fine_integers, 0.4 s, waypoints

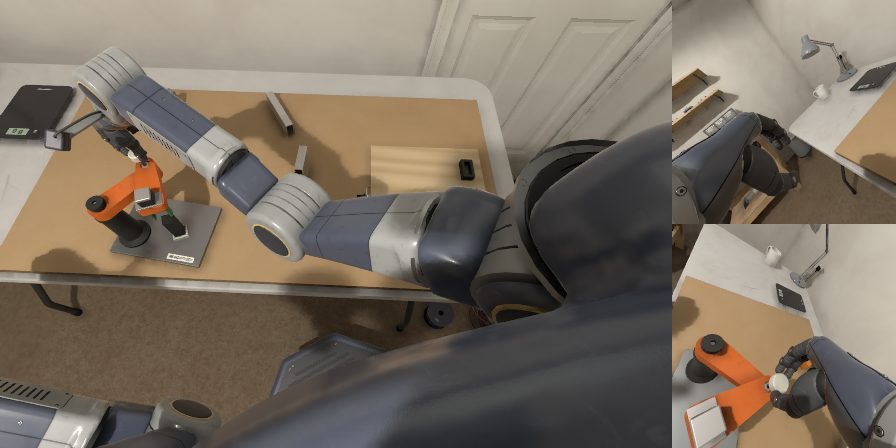R 645 141 205, 1 0 -100, 87 49 1, 24, tips 15 25 124, 24 64 125, 6 65 125, -10 42 58, -21 41 53. L 471 487 231, 42 29 -86, -70 -50 -51, 40, tips 15 -19 125, 24 -74 125, 6 -74 126, -10 -40 66, -21 -39 59. Base. Head -27 63. Camera 90 -26 708, 40 -21 -89, -46 -89 0
64516,14097,20538,15814,27016,114,2439,1493,2511,12416,2369,6417,12519,574,6482,12508,-988,4186,5844,-2126,4051,5318,47093,48672,23070,-23524,12214,-3337,4011,1521,-1893,12479,2369,-7388,12497,633,-7420,12581,-990,-4021,6609,-2110,-3945,5948,0,0,0,-4748,10992

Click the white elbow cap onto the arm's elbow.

64567,14197,20099,15841,27063,76,819,1599,4092,12053,2266,5619,12319,574,5783,12308,-988,4287,5693,-2129,4161,5159,47076,48629,23099,-23517,12220,-3328,4060,1532,-1958,12485,2372,-7393,12494,630,-7426,12577,-1000,-4039,6568,-2156,-3932,5893,3,9,1,-4744,10992
